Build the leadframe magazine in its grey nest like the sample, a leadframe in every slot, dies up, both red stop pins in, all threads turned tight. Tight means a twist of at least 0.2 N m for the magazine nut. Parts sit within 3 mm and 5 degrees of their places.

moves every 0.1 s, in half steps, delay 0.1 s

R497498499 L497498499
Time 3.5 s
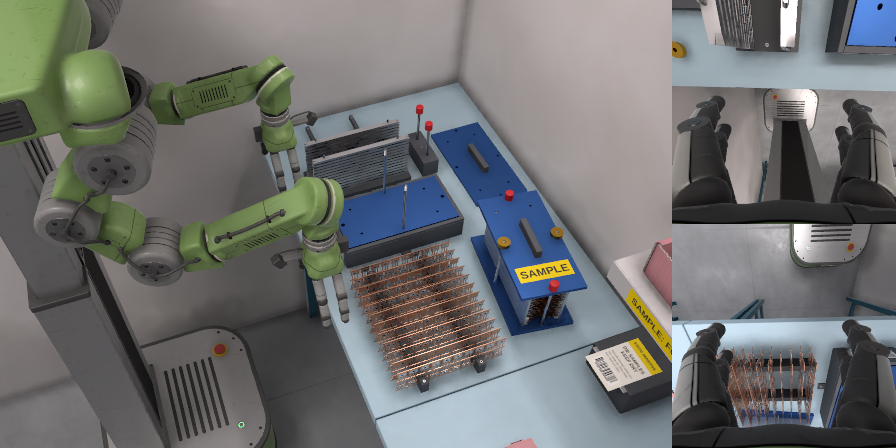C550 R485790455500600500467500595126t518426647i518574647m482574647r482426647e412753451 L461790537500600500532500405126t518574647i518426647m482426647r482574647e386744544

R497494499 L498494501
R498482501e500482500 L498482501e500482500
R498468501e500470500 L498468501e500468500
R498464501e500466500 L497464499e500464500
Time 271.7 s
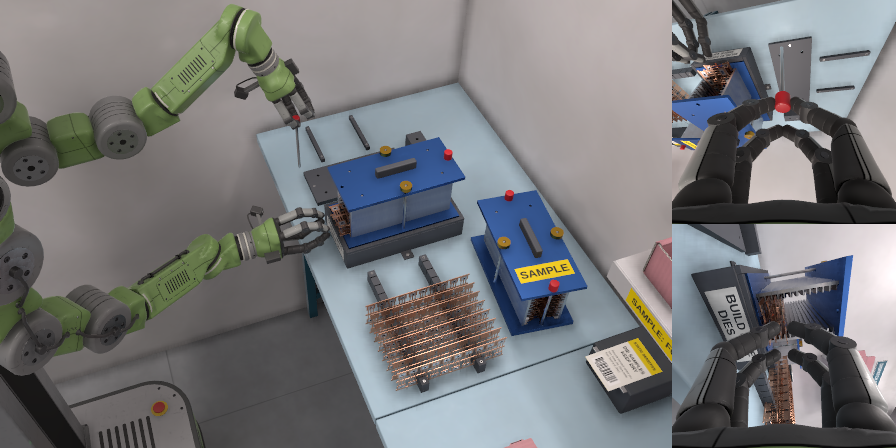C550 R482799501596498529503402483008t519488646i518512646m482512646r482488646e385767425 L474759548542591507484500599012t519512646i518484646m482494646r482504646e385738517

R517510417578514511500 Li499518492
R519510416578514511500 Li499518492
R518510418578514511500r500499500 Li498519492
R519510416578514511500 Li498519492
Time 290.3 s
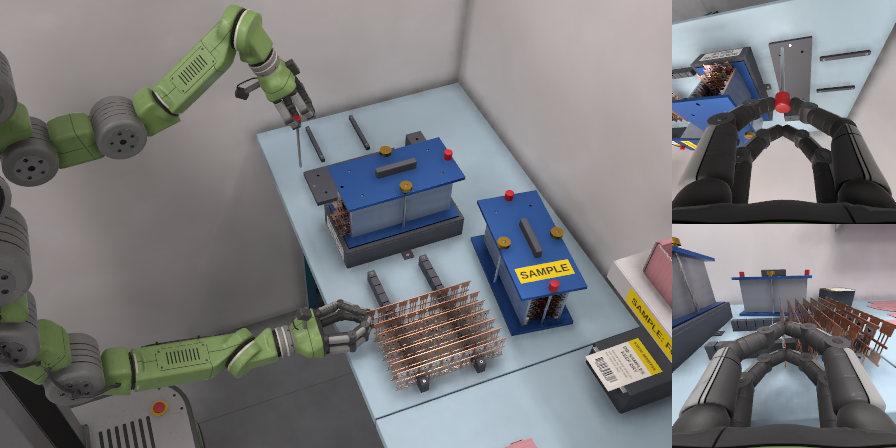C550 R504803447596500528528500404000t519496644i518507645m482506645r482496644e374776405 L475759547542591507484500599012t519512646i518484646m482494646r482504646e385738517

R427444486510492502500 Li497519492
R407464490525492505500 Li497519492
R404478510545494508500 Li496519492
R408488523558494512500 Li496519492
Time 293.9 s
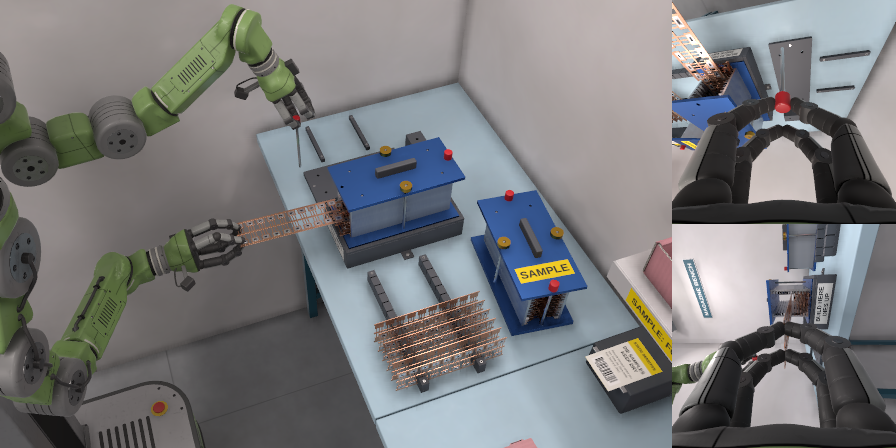C550 R440791491595494532505600502000t519496645i518506644m482506645r482496645e371774397 L475759547542591507484500599012t519512646i518484646m482494646r482504646e385738517

Li496519492
Li496519492
Li496519492
Li496519492
R505498502 Li496519492
R519498506 Li496519492
R530498509t500526482i500462472m500461471 Li496519492
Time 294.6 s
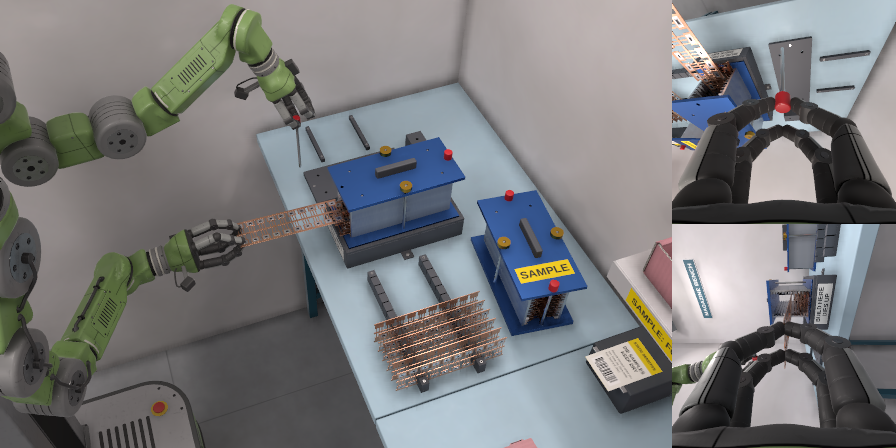C550 R440791490595494532505600502000t519496645i518506644m482506645r482496645e371774397 L475759547542591507484500599012t519512646i518484646m482494646r482504646e385738517

R535500511 Li496519492
R549502515498498501500 Li496519492
R565506520497498504500 Li496519492
R580506524497500506500 Li496519492
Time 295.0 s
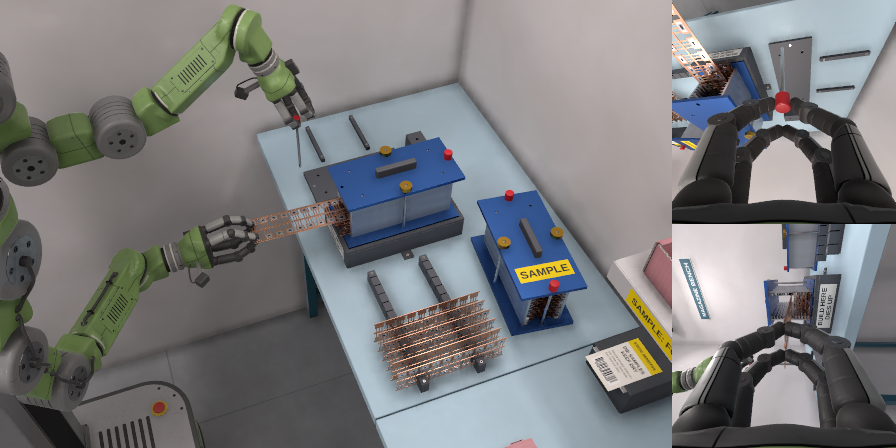C550 R448791493594495532505600502000t519496645i518506644m482506645r482496645e371774401 L475759547542591507484500599012t519512646i518484646m482494646r482504646e385738517

R589504528497500506500 Li496519492
R595502532 Li496518492
R596502533 Li496518492
R596500533 Li496519492
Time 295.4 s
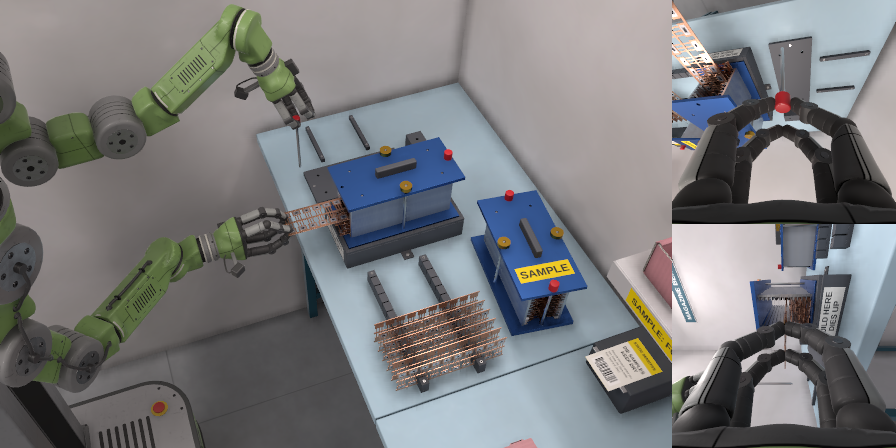C550 R469793500595498533502600500000t519496644i518506644m482506645r482496645e378774415 L475759547542591507484500599012t519512646i518484646m482494646r482504646e385738517

R595498532 Li496519492
R584498526 Li496519492
R567498519 Li496518492
R540498513 Li496518492
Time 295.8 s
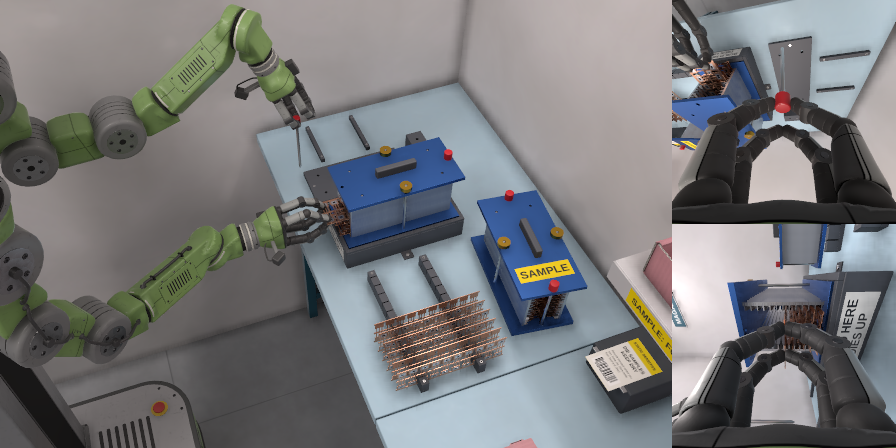C550 R486793506595498532502600500000t519496644i518506644m482506645r482496645e385772424 L475759548542591507484500599012t519512646i518484646m482494646r482504646e385738517

R516498505 Li496519492
Lt501487494i496519492
R498498496499500503500 Li496519492
Li496518492
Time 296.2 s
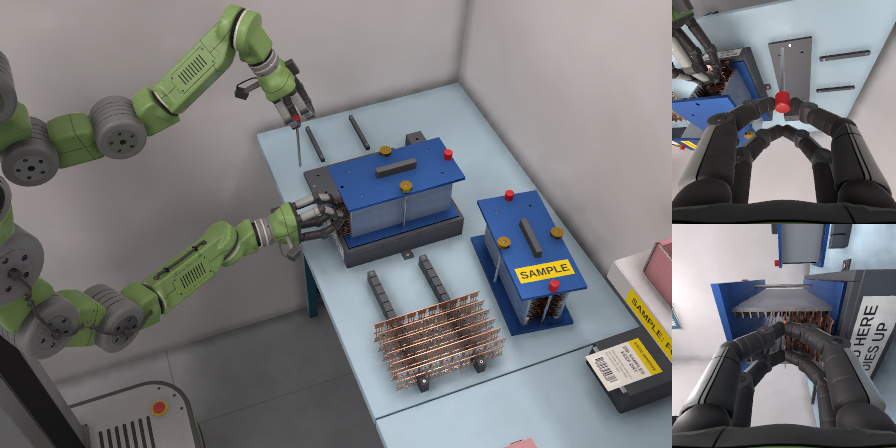C550 R492793508595498533502600500000t519496644i518506644m482506645r482496645e389771428 L475759548542591507484500599012t519512646i518484646m482494646r482504646e385738517

Li496518492
Rt500525483i500463473m500463472r500536473 Lt499487494i496518492
Rt500513493i500480489m500480489r500519489 Li496519492
R497498499t500499500i500499500m500499500r500501500 Li496519492
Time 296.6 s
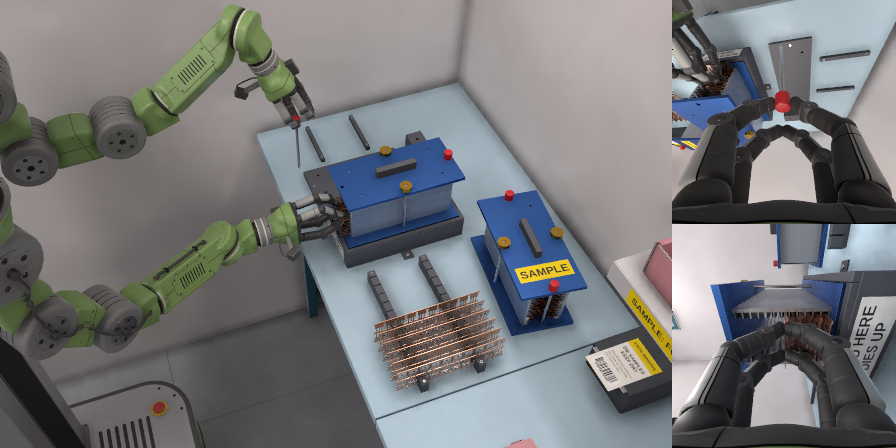C550 R492793508595500533501600499000t519496644i518506644m482506645r482496645e389771428 L475759548542591507484500599012t520512646i518484646m482494646r482504646e385738517

Ri500501500m500501500r500499500 Li496518492
Rt500499500i500501500m500501500r500499500 Li496518492
Rt500499499i500501499m500501499r500499499 Li496518492
Rt500497499i500502499m500502499r500498499 Li496518492
Ri500503500m500503500 Li496518492
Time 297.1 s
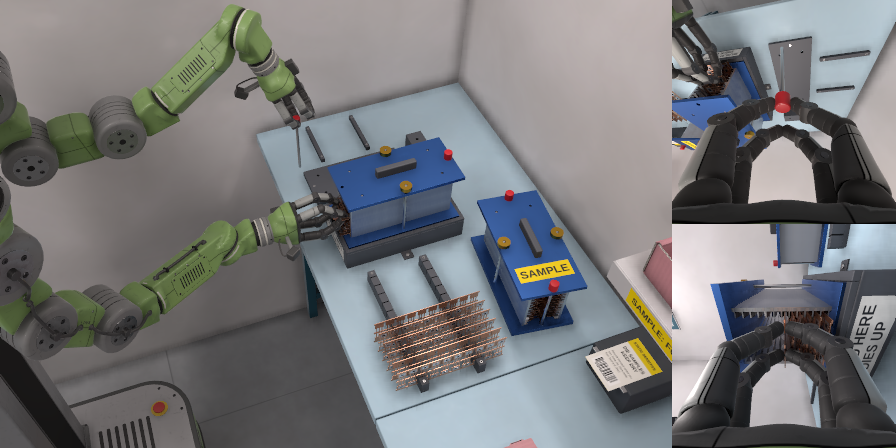C550 R492793508595500533501600499000t519493645i518509645m482509646r482493646e389771428 L475759548542591507484500599012t519512646i518484646m482494646r482504646e385738517

Rt500498500r500498500 Li496518492
R486498494i500501500 Li496518492
R466498486 Li496518492
R453500470490502498500 Li496518492
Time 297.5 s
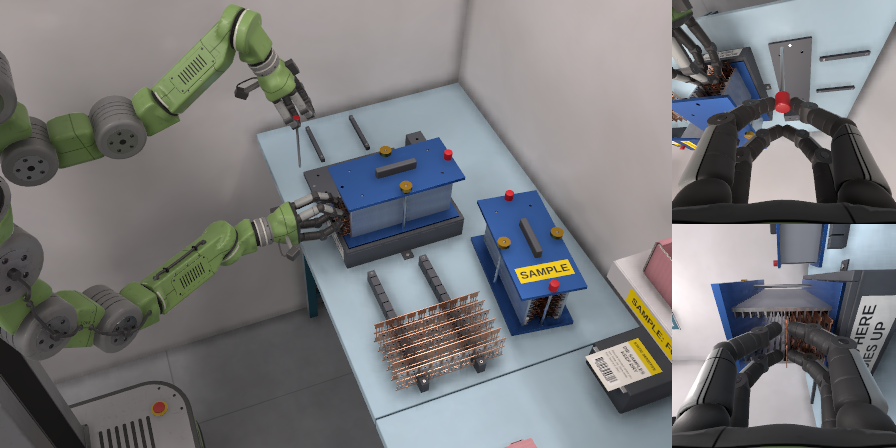C550 R491793508595500533501600499005t519491644i518512645m482511645r482491645e388771427 L475759548542591507484500599012t519512646i518484646m482494646r482504646e385738517

R456504451477504494500t500498501i500501501m500501500r500497501 Li496518492
R476510429455508492500t500497502m500502501r500496502 Li496518492
R503516410434512489500t500496502i500502502 Li496518492
R522518399421514487500m500502501 Li496518492
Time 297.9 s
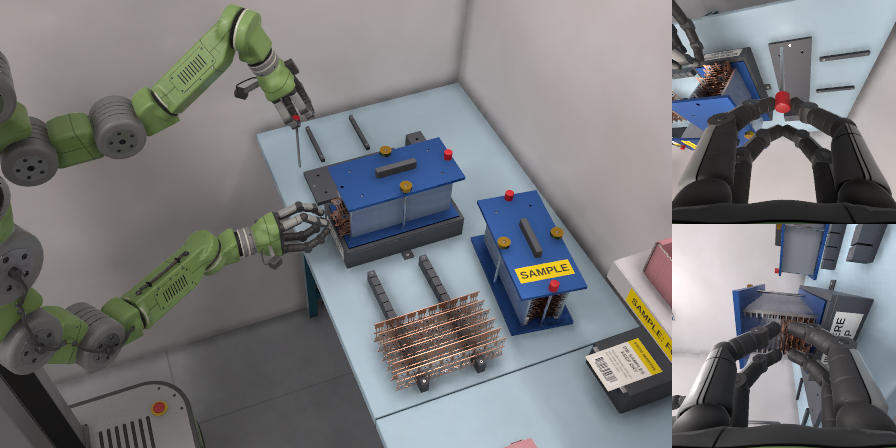C550 R483794499595502530503598482007t519489645i518512645m482512646r482489646e381773418 L474759548542591507484500599012t519512646i518484646m482494646r482504646e385738517

R527520396418516486500 Li496518492
R527520396417516487500r500499500 Li496518492
R525520397416516485500 Li496518492
R525522397418516486500 Li496518492
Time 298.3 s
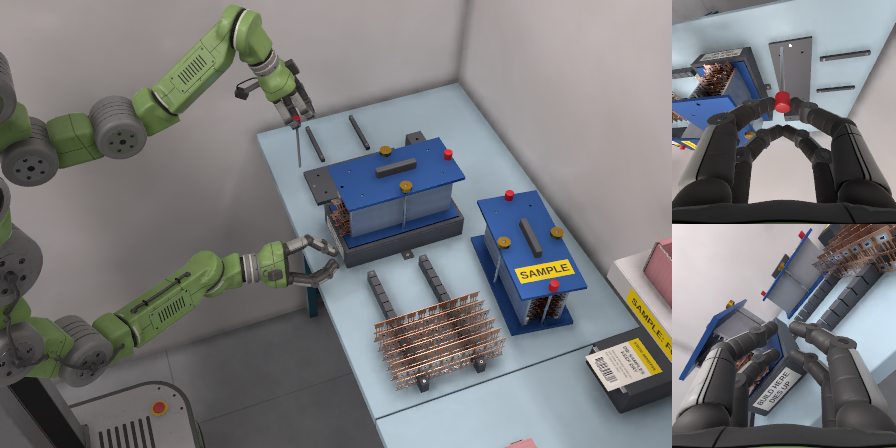C550 R489799475599507515507566426011t519486647i518514647m482514646r482487647e378771410 L475759547542591507484500599012t519512646i518484646m482494646r482504646e385738517

R530526397424516488500 Li496518492
R538530399433514488500 Li496518492
R545536404443510491500 Li496518492
R542534420456508494500 Li496518492
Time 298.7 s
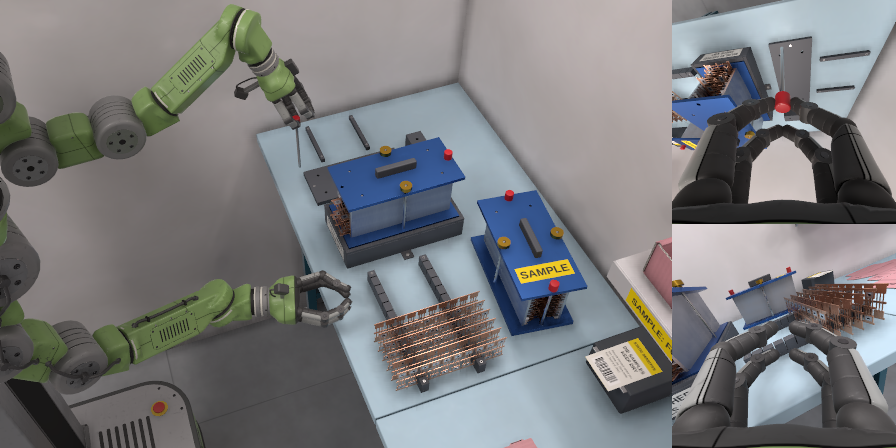C550 R496804456600503504503525403011t519486647i518514647m482514646r482486647e378772409 L475759547542591507484500599012t519512646i518484646m482494646r482504646e385738517

R531526439470506495500 Li496518492
R516516462483504498500 Li496518492
R507506483 Li496518492
Li496518492
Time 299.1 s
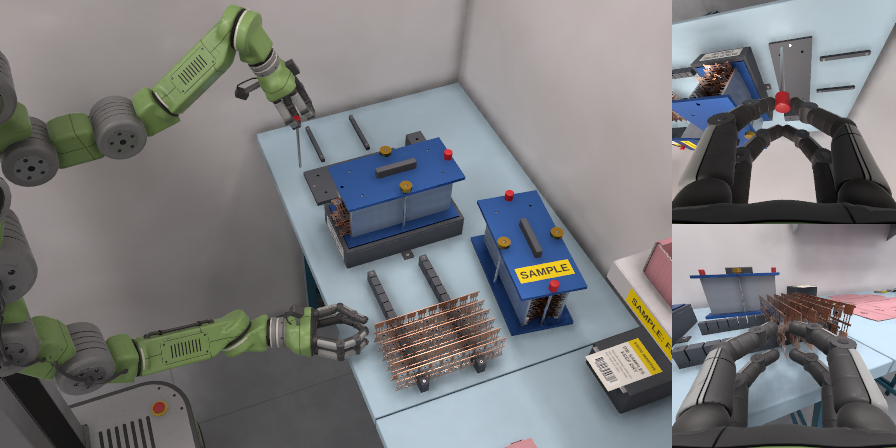C550 R503810443600500499499501400011t519486647i518514647m482514646r482486647e381774409 L475759547542591507484500599012t519512646i518484646m482494646r482504646e385738517

Li496518492
Li496518492
Li496518492
R500498500 Li496518492
R511500503499502498500 Li497518492
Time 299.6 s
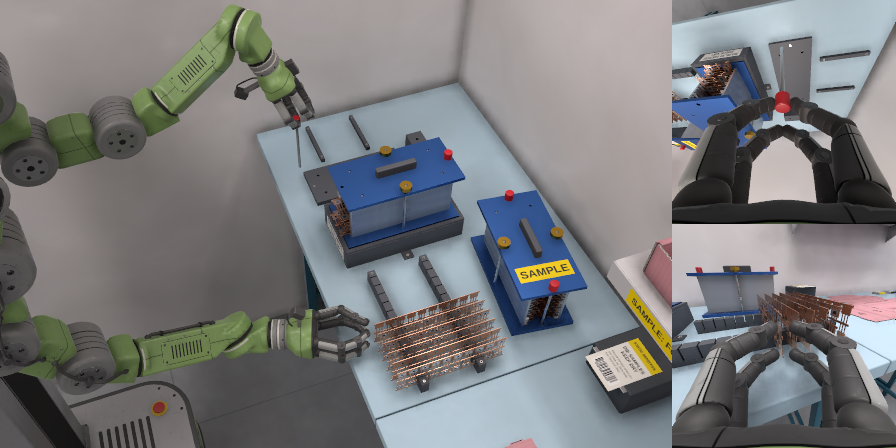C550 R503810442600500499499500400011t519486647i518514647m482514646r482486647e381774409 L475759547542591507484500599012t519512646i518484646m482494646r482504646e385738517

R522502507 Li497518492
R527500508 Li497518493
R522500507 Li497518493
R511496503 Li497518492
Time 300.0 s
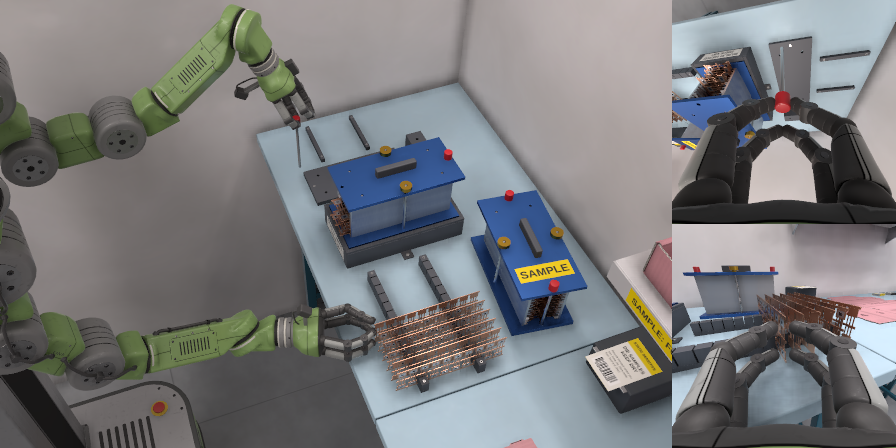C550 R507811443600499498498500400011t519486647i518514647m482514646r482486647e385773412 L475759547542591507484500599012t519512646i518484646m482494646r482504646e385738517

R502498499 Li497519492
Li497519492
Li497519492
Rt500503500i500496500m500497500r500504500 Li497519492
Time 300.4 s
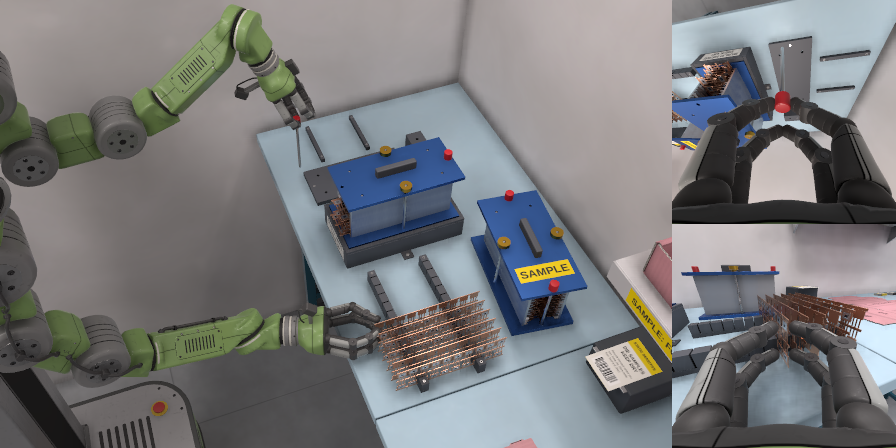C550 R509810444600499498498500400011t519486647i518514647m482514646r482486647e387773413 L475759547542591507484500599012t519512646i518484646m482494646r482504646e385738517

Rt500505500i500495500m500495500r500505500 Li497519492
Rt500505500i500495500r500505500 Li497519492
Rt500505500i500494500m500495500r500506500 Li497519492
Rt500505500i500500499m500500499r500506500 Li497519492
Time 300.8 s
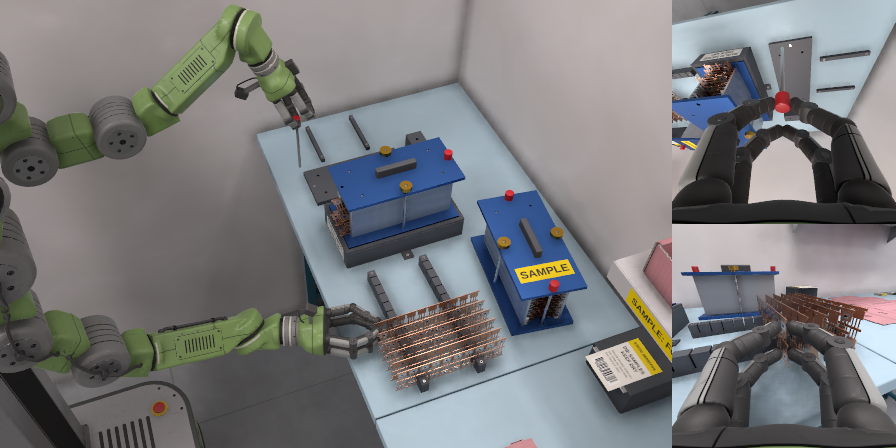C550 R509810444600499498498500400004t519491647i518510647m482511647r482490647e387773413 L475759547542591507484500599012t519512646i518484646m482494646r482504646e385738517

Rt500503498i500493497m500494497r500506497 Li497519492
Rt500513493i500478488m500478489r500519489 Li497519492
R499498498t500523485i500463475m500463476r500533476 Li497519492
Rt500528481i500457467m500457468r500538470 Li497519492
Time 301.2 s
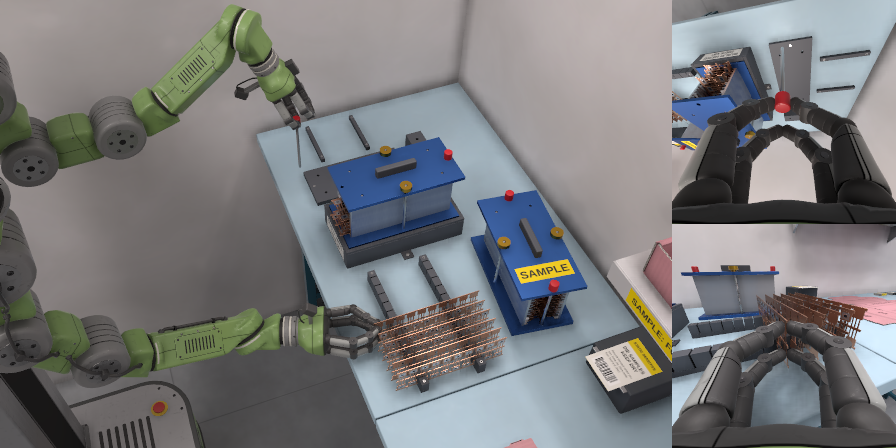C550 R509810444600499498498500400000t519495645i518508646m482509646r482496645e387773413 L475759547542591507484500599012t519512646i518484646m482494646r482504646e385738517

Rm500459469 Li497519492
R496498497t500526482r500537471 Li497519492
Li497519492
R498498496500500500500 Li497519492
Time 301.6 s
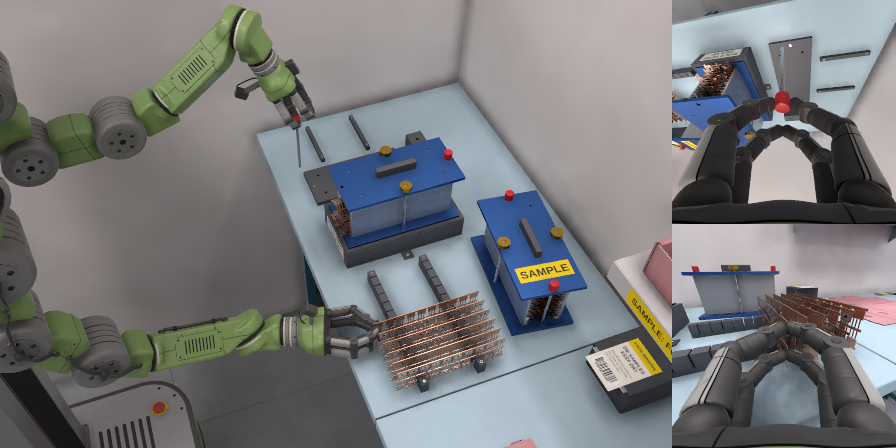C550 R509810444600499499499500400000t519496644i518507646m482508646r482496645e387773412 L475759547542591507484500599012t519512646i518484646m482494646r482504646e385738517

R498498496500496500500t500525483 Li497519492
R495498496500492500500 Li497519492
R493498495502480499500 Li497519492
R492496493501470497500 Li497519492
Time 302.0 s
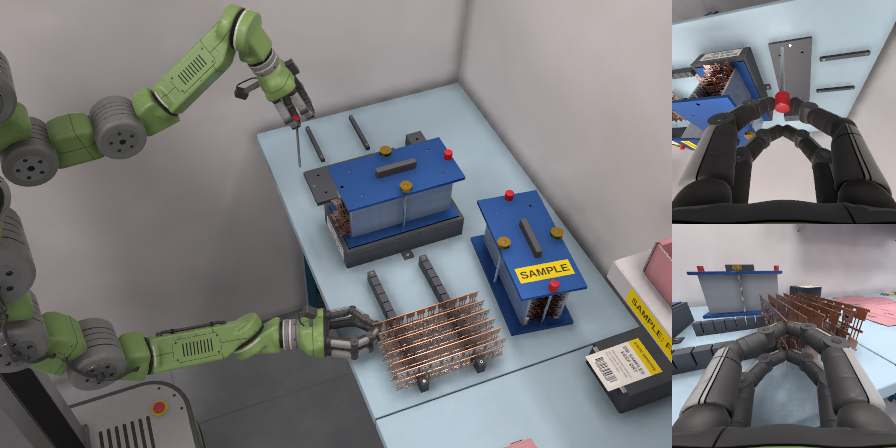C550 R509810443600500504504500400000t519496644i518507646m482507645r482496645e385773411 L475759548542591507484500599012t519512646i518484646m482494646r482504646e385738517

R489498492499468498500 Li497519492
R489500492500472500500 Li497519492
R492500493500480500500 Li497519492
R495494496500490500500 Li497519492
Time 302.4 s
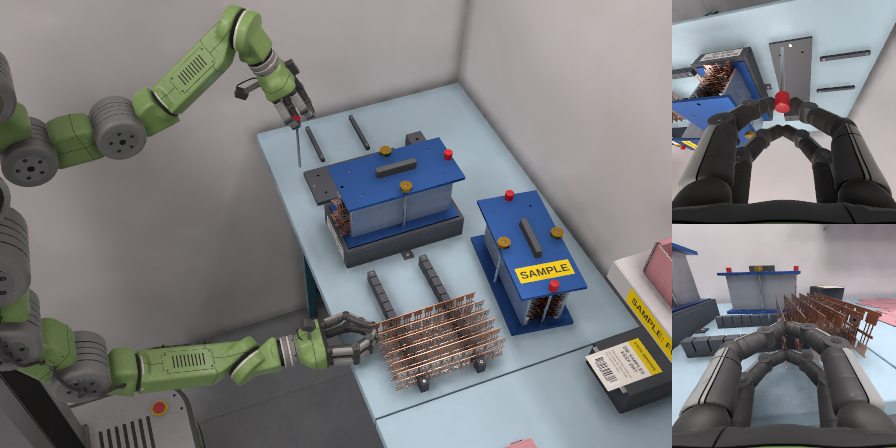C550 R507810442597500524524500403000t519496645i518506646m482507645r482496645e380776407 L475759547542591507484500599012t519512646i518484646m482494646r482504646e385738517

R497474499500496500500 Li497519492
R496452500 Li497519492
R490434498 Li497519492
R477430494502496499500 Li497519492
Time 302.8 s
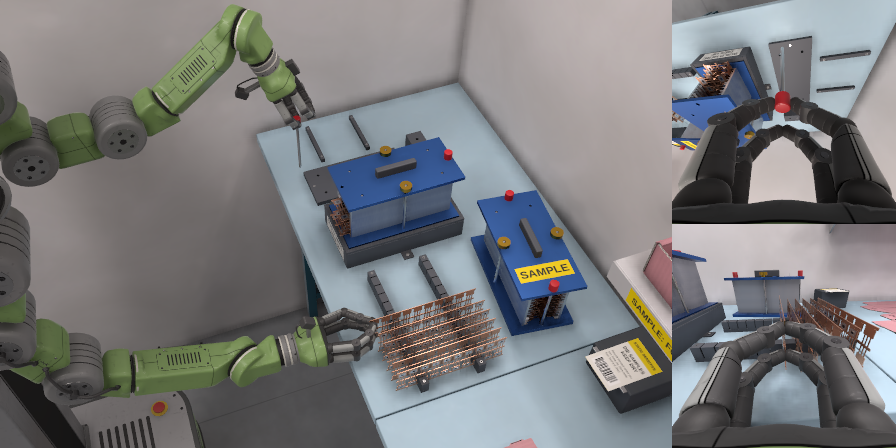C550 R507804442596500527527500404000t519496645i518506646m482506645r482496645e377776406 L475759547542591507484500599012t519512646i518484646m482494646r482504646e385738517

R444438488507492501500 Li497519492
R415454488517490502500 Li497519492
R403470503535492507500 Li497519492
R406482519551494512500 Li497519492
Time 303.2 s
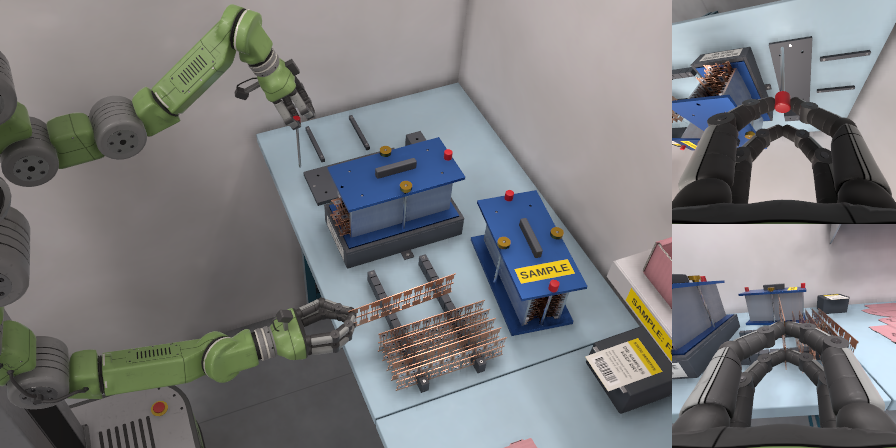C550 R494793440595500532532508405000t519496645i518506646m482506645r482496645e365773402 L475759547542591507484500599012t519512646i518484646m482494646r482504646e385738517

R416490530555496514500 Li497519492
R424494531552498513500 Li497519492
R425494533554498513500 Li497519492
R418494534559498514500 Li497519492
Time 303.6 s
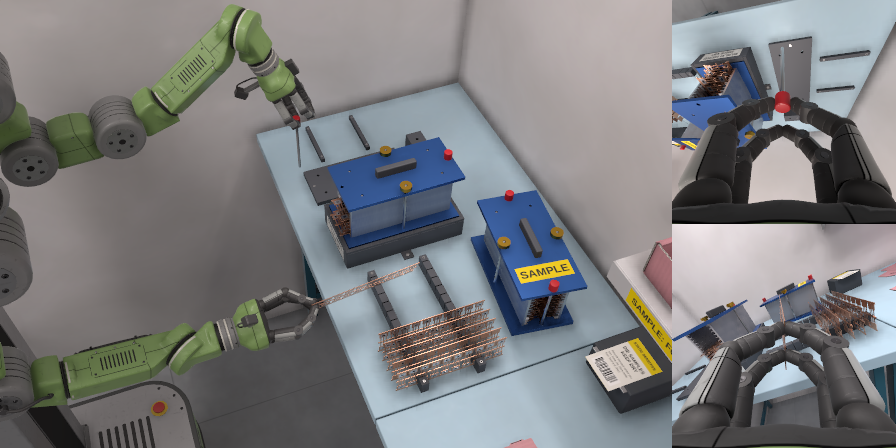C550 R477791446594498534531545416000t519496645i518506646m482506645r482496645e351770396 L475759547542591507484500599012t519512646i518484646m482494646r482504646e386738517

R412492535560498516500 Li497519492
R412492535561498518500 Li497519492
R412494535563498517500 Li497519492
R413492536562498515500t500526482i500460468m500461471 Li497519492
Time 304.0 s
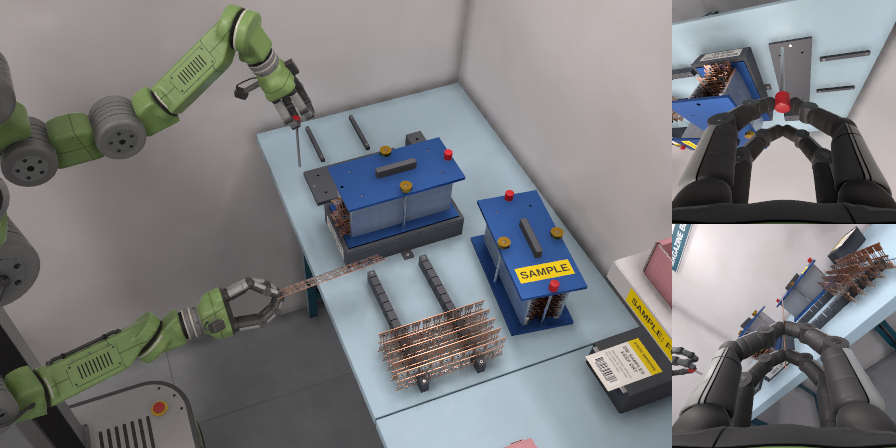C550 R459790453594496533523579444000t519496645i518506645m482506645r482496645e349764384 L475759547542591507484500599012t519512646i518484646m482494646r482504646e386738517

R417492548559498514500 Li497519492
R423492565558498515500 Li497519492
R436490585549498513500 Li497519492
R449488601540496511500 Li497519492
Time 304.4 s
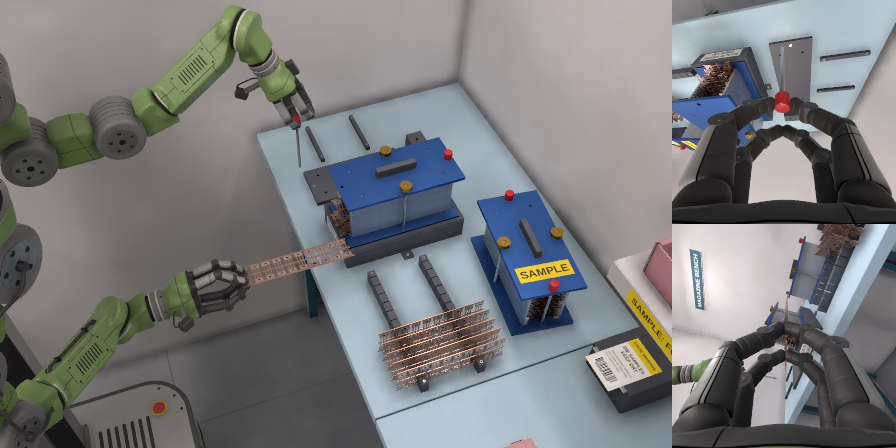C550 R441789466595494532512598484000t519496645i518506645m482506645r482496645e365765376 L475759547542591507484500599012t519512646i518484646m482494646r482504646e386738517

R465488606529496508500 Li497519492
R478488600522498507500 Li497519492
R494492580515498503500 Li497519492
R508494559 Li497519492
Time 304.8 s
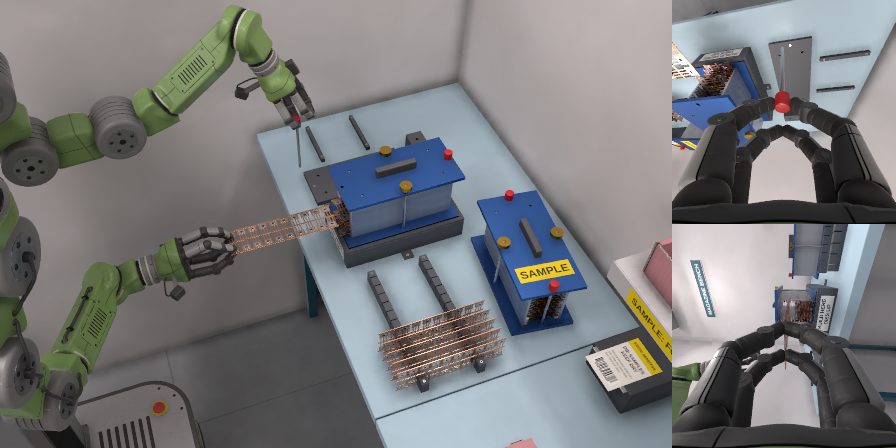C550 R436787484595494532507600500000t519495645i518506645m482506645r482496645e371769388 L475759548542591507484500599012t519512646i518484646m482494646r482504646e386738517

R511498535 Li497519492
R506498512 Li497519492
Li497519492
Li497519492
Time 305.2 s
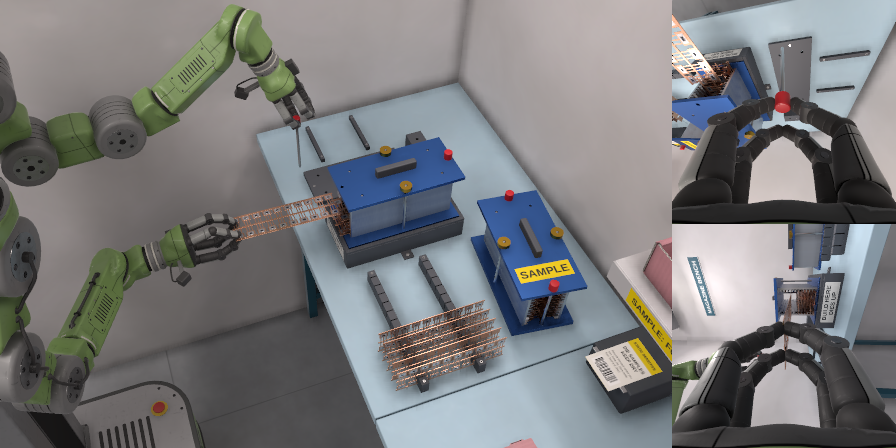C550 R438787491594493533506600502000t519495645i518506645m482506645r482496645e371771396 L475759548542591507484500599012t519512646i518484646m482494646r482504646e385738517

Li497519492
R502504499 Li497519492
R508516498 Li497519492
R510518497i500461470m500462472 Li497519492
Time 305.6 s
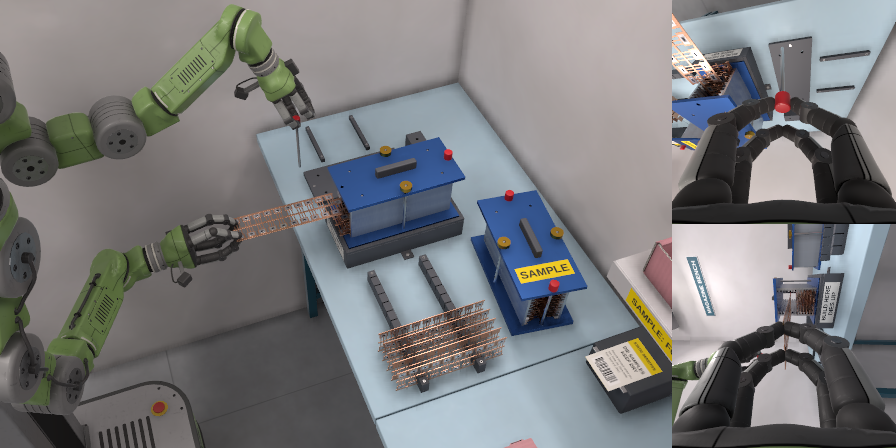C550 R439788491594493533506600502000t519495645i518506645m482506645r482496645e371771396 L475759547542591507484500599012t519512646i518484646m482494646r482504646e385738517

Li497519492
Li497519492
Li497519492
Li497519492
R505496502 Li497519492
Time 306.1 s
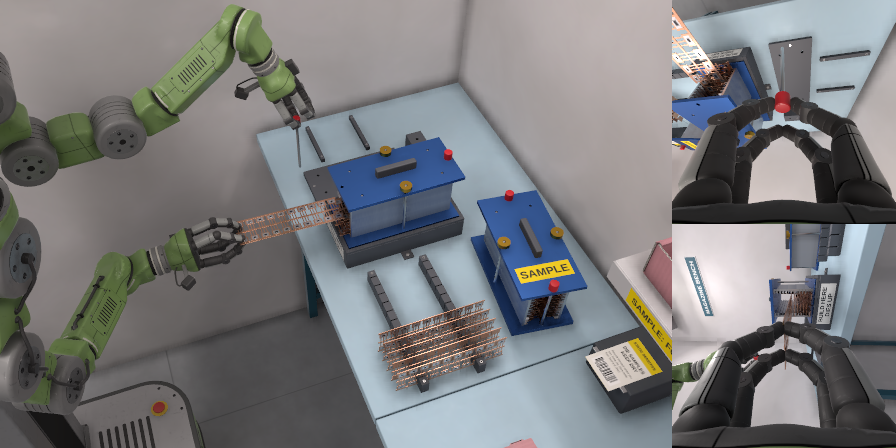C550 R440790490594493533506600502000t519495645i518506645m482506645r482496645e371771397 L475759547542591507484500599012t519512646i518484646m482494646r482504646e385738517

R518496504 Li497519492
R529496508 Li497519492
R537498510501500502500 Li497519492
R549502515500500504500 Li497519492
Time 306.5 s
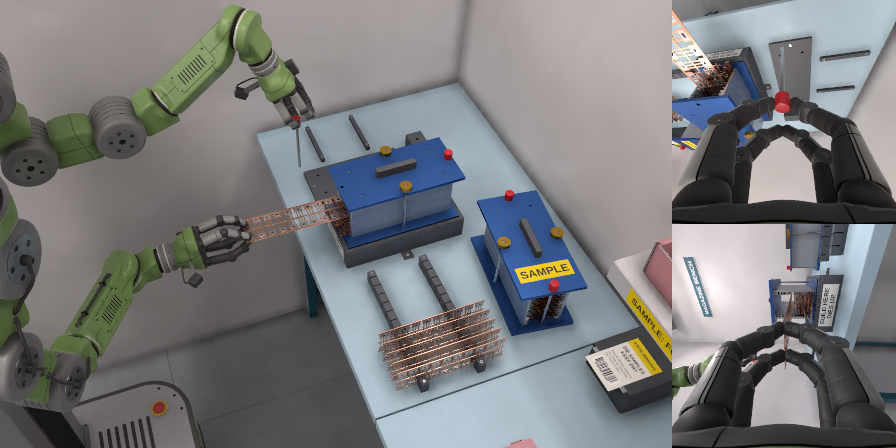C550 R445789492594493533506600502000t519495645i518506645m482506645r482496645e371772398 L475759547542591507484500599012t519512646i518484646m482494646r482504646e385738517

R565504520499500507500 Li497519492
R579504526499500507500 Li497519492
R589506528499500507500 Li497519492
R594504530 Li497519492
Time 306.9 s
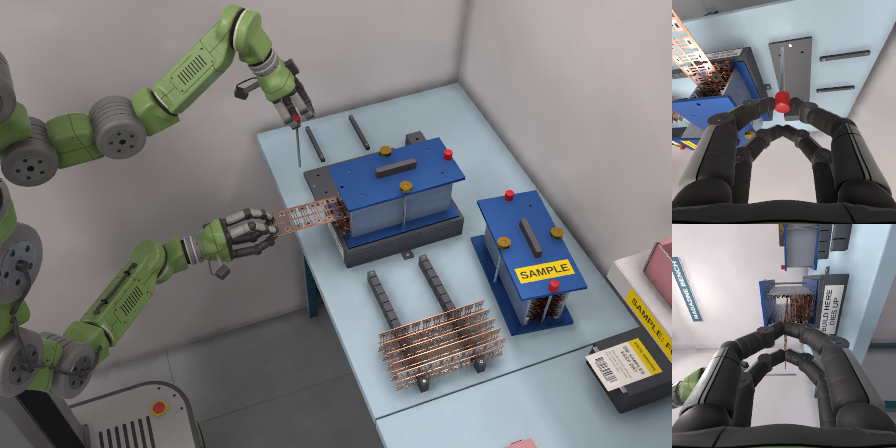C550 R459790497594498533502600501000t519495645i518506645m482506645r482496645e372772405 L475759547542591507484500599012t519512646i518484646m482494646r482504646e385738517

R597502531 Li497519492
R597500531 Li497519492
R597500531499500503500 Li497519492
R584500526 Li497519492
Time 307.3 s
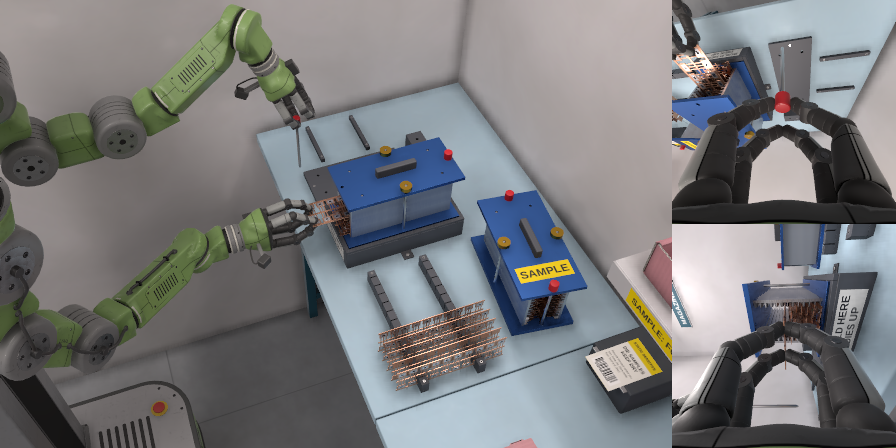C550 R480791504595499533501600501000t519495645i518506645m482506645r482496645e380772418 L475759548542591507484500599012t519512646i518484646m482494646r482504646e385738517

R565498520 Li497519492
R540500511 Li497519492
R516498505 Li497519492
Rt500527481 Li497519492
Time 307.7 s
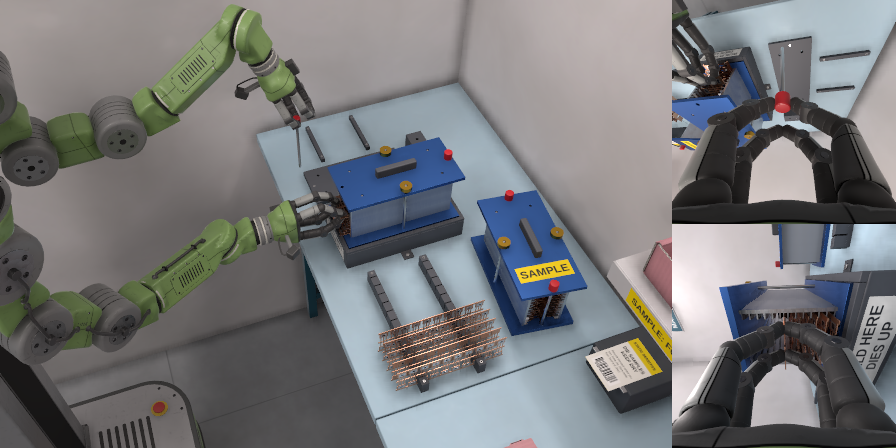C550 R492791508595499533500600501000t519496645i518506645m482506645r482496645e388769427 L475759548542591507484500599012t519512646i518484646m482494646r482504646e385738517

Li497519492
Rt500526482i500462472m500463473r500536472 Li497519492
Rt500513493i500480489m500480490r500519489 Li498519492
Rt500499500i500499500m500499500r500501500 Li498519492
Ri500501500m500501500r500499500 Li498519492
Rt500499500i500501500m500502500r500499500 Li498519492
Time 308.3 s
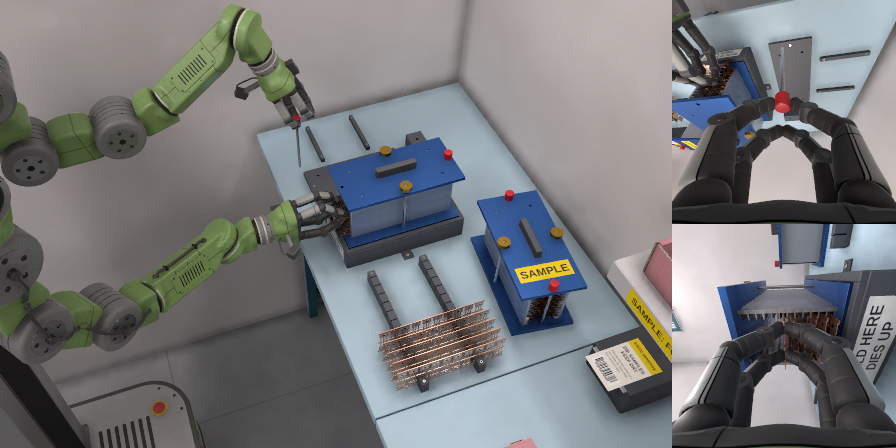C550 R492791508594500533500600501000t519494645i518506645m482507645r482495645e389769427 L475759548542591507484500599012t519512646i518484646m482494646r482504646e385738517

Rt500499499i500501499r500499499 Li498519492
Rt500497499i500502499m500502499r500498499 Li498519492
Rt500497499i500503499m500503499r500497499 Li498519492
Rt500498500i500503500r500498500 Li498519492
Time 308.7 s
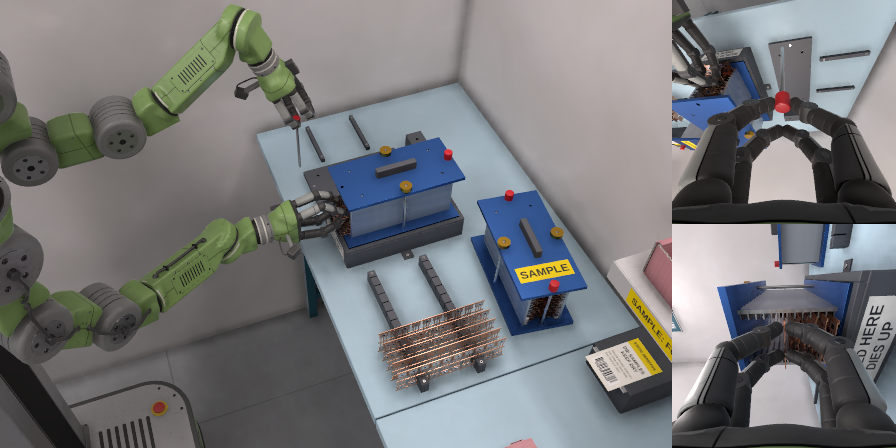C550 R492791508595500533500600501003t519491644i518510645m482510645r482492645e389769427 L475759548542591507484500599012t519512646i518484646m482494646r482504646e385738517

Rt500499501m500502501r500497501 Li498519492
Rt500498501i500502501r500497501 Li498519492
R487500493 Li498519492
R468500487 Li498519492
